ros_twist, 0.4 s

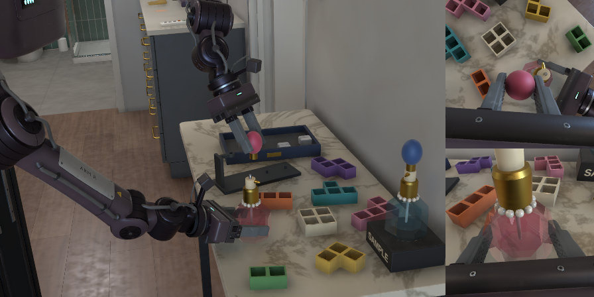R 550 -3 34, 70 63 -34, 67 -75 0, 76. L 549 47 194, 45 -21 -87, -42 -91 0, 36. Base. Camera 756 -1039 657, -23 89 -39, 97 22 -5

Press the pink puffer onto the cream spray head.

right_twist: {linear: {x: 0.000, y: -0.002, z: 0.000}, angular: {x: 0.00, y: 0.00, z: 0.00}}
right_gripper: {position: 0.065}
left_twist: {linear: {x: 0.004, y: -0.116, z: -0.014}, angular: {x: 0.00, y: 0.00, z: -0.03}}
left_gripper: {position: 0.026}
cmd_vel: {linear: {x: 0.000, y: 0.000}, angular: {z: 0.000}}
